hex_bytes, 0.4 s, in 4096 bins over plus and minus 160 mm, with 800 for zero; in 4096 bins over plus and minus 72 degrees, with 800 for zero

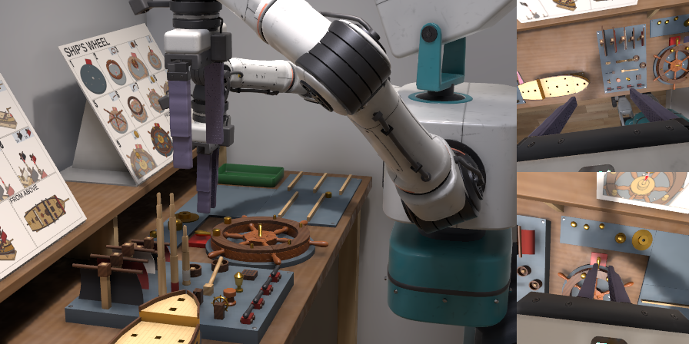R -103 513 1576, -5 100 1, 27 0 96, 24. L -84 294 1162, 0 100 0, 26 0 97, 128. Base. Camera 584, 0 27 96, 100 1 0

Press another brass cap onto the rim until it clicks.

B9F5C58567FC8F1800D06800800800800800800000800800800
